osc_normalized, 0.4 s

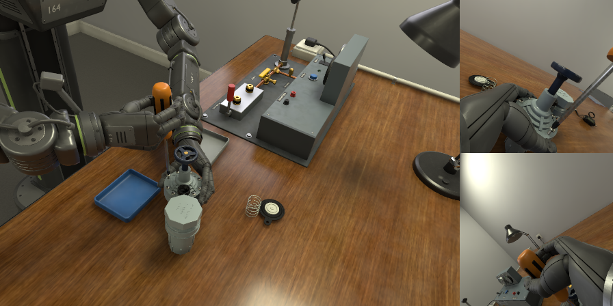R 563 -214 253, -5 100 -4, 100 5 7, 21, tips 13 22 104, 20 56 105, 6 56 104, -8 35 51, -18 34 47. L 601 -223 70, 8 -95 -31, -100 -8 0, 71, tips 12 1 105, 18 -86 105, 3 -79 106, -10 -78 103, -23 -77 90. Camera 840 -581 566, -29 69 -67, 87 49 12

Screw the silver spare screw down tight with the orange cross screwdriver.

[-0.013, 0.001, -0.005, -0.023, 0.002, 0.382, 0.48, 0.000, 0.000, 0.000, 0.000, 0.000, 0.000, 0.000, 0.000, 0.006, 0.000, 0.006, 0.001, 0.000, 0.000, 0.000, 0.004, 0.004, -0.001, 0.000, 0.000, 0.001, -0.38, 0.000, 0.000, 0.000, 0.000, 0.000, 0.000, 0.000, 0.000, 0.000, 0.000, 0.000, 0.000, 0.000, 0.000, 0.000]
